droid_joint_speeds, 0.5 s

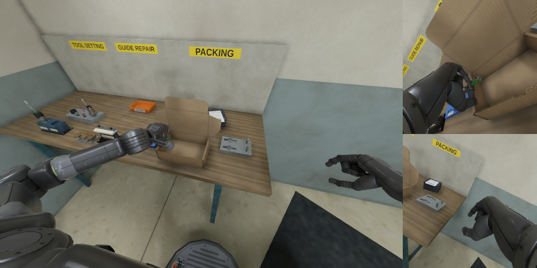R joints -21 59 35 138 67 -54 28, 381 -305 202, 36 34 -87, 91 8 41, 19, tips 15 23 125, 15 70 126, 6 44 74, -10 40 66, -21 39 60. L joints 36 66 -45 127 20 -69 59, 476 302 103, 31 12 -94, -95 -2 -32, 12, tips 18 -28 106, 18 -65 108, 6 -45 63, -10 -42 56, -22 -41 51. Torso joints 315. Base. Head 14 42. Camera 83 20 561, 70 18 -69, 24 -97 -1

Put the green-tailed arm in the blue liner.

[0.00, 0.00, 0.00, 0.00, 0.00, 0.00, 0.00, 0.80, 0.000, 0.000, 0.000, 0.000, 0.000, 0.000, 0.000, 0.000, 0.000, 0.000, 0.000, 0.000, 0.000, 0.000, 0.000, 0.03, 0.27, 0.03, -0.57, 0.54, 0.52, -0.50, 1.00, 0.000, 0.000, 0.000, 0.000, 0.000, 0.000, 0.000, 0.000, 0.000, 0.000, 0.000, 0.000, 0.000, 0.000, 0.000, 0.000, 0.000, 0.000, 0.000, 0.00, 0.00]
